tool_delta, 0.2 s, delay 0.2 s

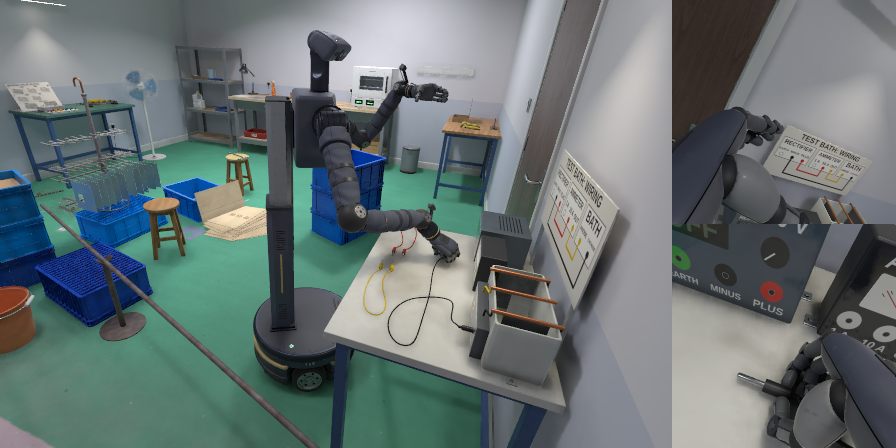R 455 698 1159, 14 93 32, 91 0 -42, 3, tips 18 33 107, 18 59 109, 7 44 74, -10 40 66, -21 39 59. L 403 146 1536, -1 26 -96, -96 27 8, 96, tips 15 12 123, 21 -106 124, 4 -106 125, -13 -107 122, -28 -104 102. Base. Camera 699, 2 44 90, 100 -4 0

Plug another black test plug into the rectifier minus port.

R528502464501502521497t501506496i502493496m500500496r500500496l501500496 L500500500 B500500500
